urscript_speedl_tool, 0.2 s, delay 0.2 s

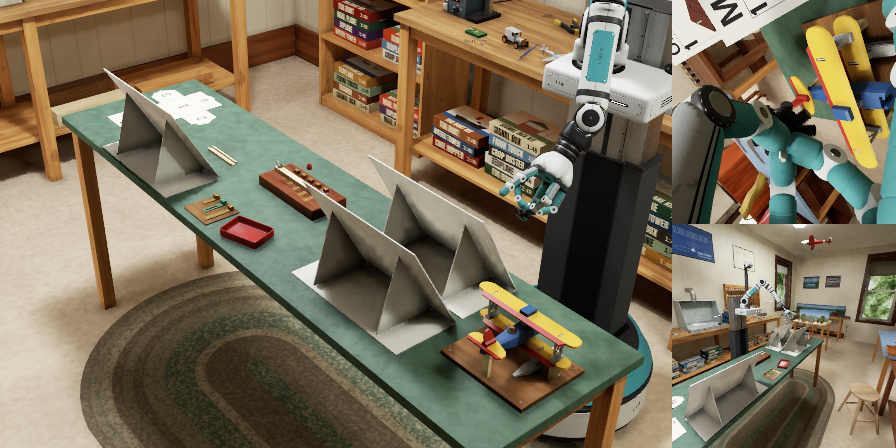R 438 1098 1815, -58 70 -43, 69 13 -71, 0, tips 0 -8 132, 89 -29 145, 5 6 132, -6 6 132, -89 -29 145. Base. Camera 1395, 0 53 85, 100 0 0

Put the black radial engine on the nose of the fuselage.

speedl(in_tool([0.038, 0.150, 0.074, 0.30, -0.60, -1.03]), a=5)
rq_move(255)
set_thumb([0.000, 0.000, 0.000])
set_index([0.000, 0.000, 0.000])
set_middle([0.000, 0.000, 0.000])
set_ring([-0.002, 0.008, 0.005])
set_little([0.000, 0.000, 0.000])
set_base([0.000, 0.000, 0.00])
